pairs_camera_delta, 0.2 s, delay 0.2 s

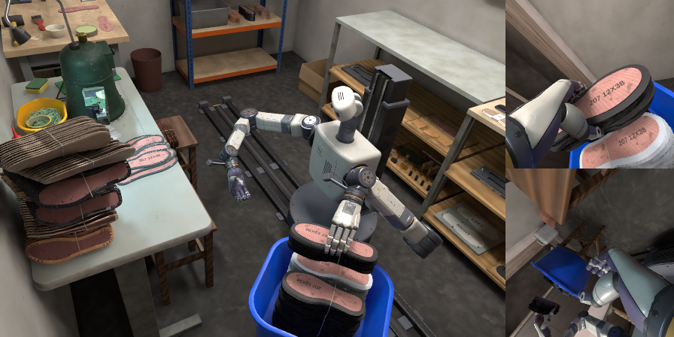R -48 102 1669, 43 34 -83, -3 93 37, 47, tips 15 16 124, 21 78 125, 4 78 125, -13 78 122, -28 80 110. L 249 231 1205, -22 92 34, 37 -24 89, 82, tips 15 -5 125, 21 -108 123, 4 -96 126, -13 -95 122, -28 -100 105. Base. Camera 1706, 6 -76 -65

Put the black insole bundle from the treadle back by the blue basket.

R: position x=+0 y=+0 z=+0 grip=-1 thumb thumb_x=+0 thumb_y=+0 thumb_z=+0 index index_x=+0 index_y=+0 index_z=+0 ring ring_x=+0 ring_y=+0 ring_z=+0 little little_x=+0 little_y=+0 little_z=+0 | L: position x=+0 y=-2 z=-1 rotation rx=-0.1 ry=+0.0 rz=-0.1 grip=-15 thumb thumb_x=+0 thumb_y=-31 thumb_z=-4 index index_x=+0 index_y=+12 index_z=+3 middle middle_x=+0 middle_y=+13 middle_z=-1 ring ring_x=+0 ring_y=+1 ring_z=+0 little little_x=+0 little_y=+0 little_z=+0 | base forward=-1 left=+34 turn_left=+2.0
